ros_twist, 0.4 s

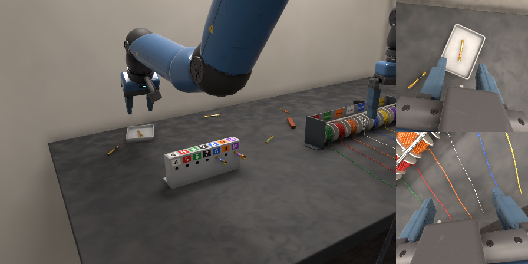R 491 -120 100, 0 0 -100, 0 -100 0, 94. L 644 531 108, 53 20 -82, 35 -94 0, 50. Base. Camera -264 362 350, 94 0 -34, -2 -100 -5

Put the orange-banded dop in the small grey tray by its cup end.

finished: true
